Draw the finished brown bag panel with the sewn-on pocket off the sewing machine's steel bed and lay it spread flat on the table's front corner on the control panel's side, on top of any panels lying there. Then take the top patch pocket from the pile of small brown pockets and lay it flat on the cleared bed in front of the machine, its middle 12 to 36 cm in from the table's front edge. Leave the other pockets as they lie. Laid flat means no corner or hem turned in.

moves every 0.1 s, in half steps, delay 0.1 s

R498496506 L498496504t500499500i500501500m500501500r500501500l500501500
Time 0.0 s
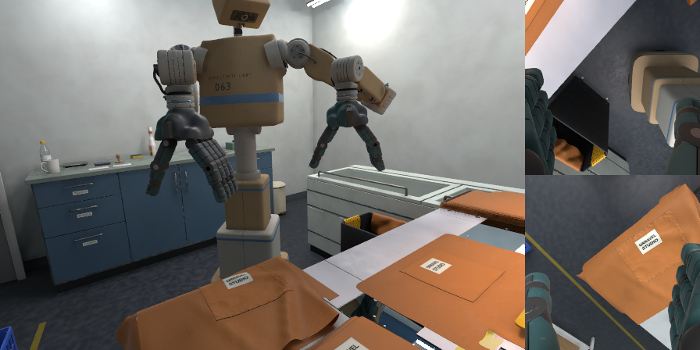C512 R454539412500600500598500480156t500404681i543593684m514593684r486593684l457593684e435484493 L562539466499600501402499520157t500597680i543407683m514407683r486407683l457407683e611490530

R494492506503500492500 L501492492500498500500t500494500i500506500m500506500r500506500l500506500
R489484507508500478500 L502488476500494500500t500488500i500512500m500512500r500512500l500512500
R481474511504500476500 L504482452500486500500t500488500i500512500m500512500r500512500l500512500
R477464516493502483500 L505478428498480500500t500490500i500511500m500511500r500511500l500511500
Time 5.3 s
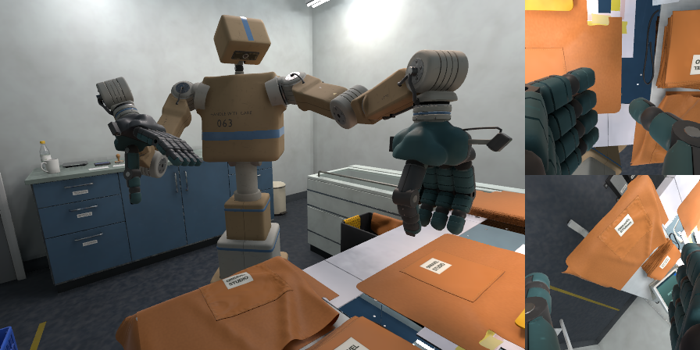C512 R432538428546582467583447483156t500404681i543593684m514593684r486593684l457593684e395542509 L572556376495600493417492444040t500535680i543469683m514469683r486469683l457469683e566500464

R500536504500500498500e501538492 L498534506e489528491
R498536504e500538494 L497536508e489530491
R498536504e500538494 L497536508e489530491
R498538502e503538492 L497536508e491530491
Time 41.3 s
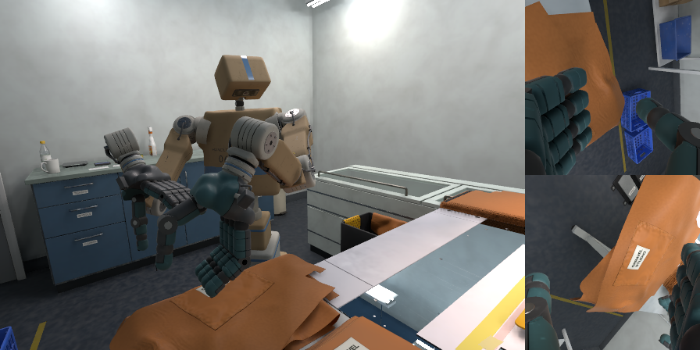C512 R431569428547582467583446483156t500404681i543593684m514593684r486593684l457593684e393575507 L465566366452581467420444479060t500544680i543459683m514459683r486459683l457459683e526543459

L544494499491532483500
L544494501491532483500
L542494501489532481500
L544494499489532481500
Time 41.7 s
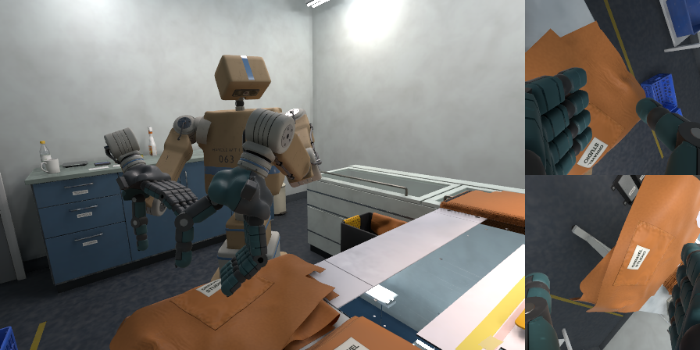C512 R432569428547582467583446483156t500404681i543593684m514593684r486593684l457593684e393575507 L476565365456586473410456506060t500544680i543459683m514459683r486459683l457459683e529538457

L542494499491532483500
L542492501491532483500
L542494503491532483500
L542494501489532481500
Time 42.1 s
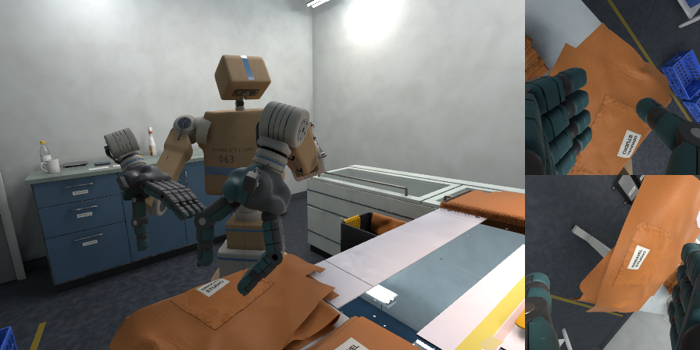C512 R432569428547582467583446483156t500404681i543593684m514593684r486593684l457593684e393575507 L484565364460589477410467528060t500544680i543459683m514459683r486459683l457459683e532533455

L544494501489530481500
L542494501491530483500
L542494501491532483500
L542494501489532481500
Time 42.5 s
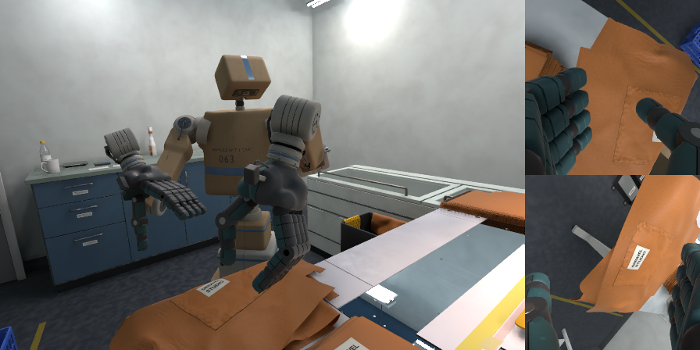C512 R432569428547582467583446483156t500404681i543593684m514593684r486593684l457593684e393575507 L493564364466592479416481551060t500544680i543459683m514459683r486459683l457459683e534529454

L542494503489532481500
L542494503491532483500
L542494501491532483500
L542494501491530483500
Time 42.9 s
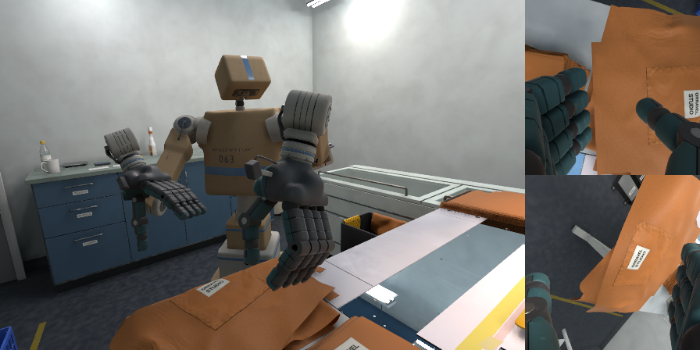C512 R432569428547582467583446483156t500404681i543593684m514593684r486593684l457593684e393575507 L502564363473594480430495571060t500544680i543459683m514459683r486459683l457459683e536527454

L542494503489530481500
L542496503489532481500
L542498503491532481500
L546504501491532483500
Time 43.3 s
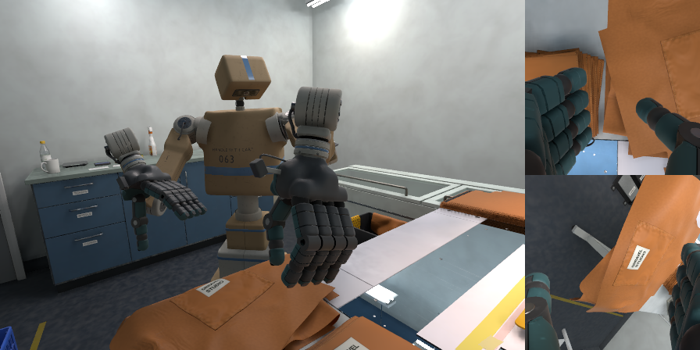C512 R432569428547582467583446483156t500404681i543593684m514593684r486593684l457593684e393575507 L512564362481596478450509586060t500544680i543459683m514459683r486459683l457459683e539527454

L546512501489532483500
L550522502489532483500
L552528502491530481500
L554532500491530481500
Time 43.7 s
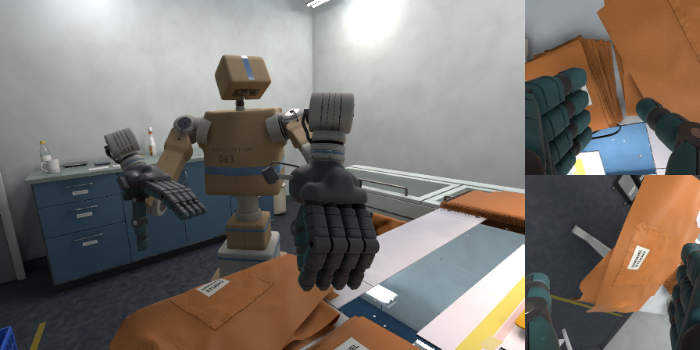C512 R432569428547582467583446483156t500404681i543593684m514593684r486593684l457593684e393575507 L522568361487596475473521594060t500544680i543459683m514459683r486459683l457459683e544532456

L554532500489532483500
L554532502489518491500
L554532502486500499500
L544526501490492503500
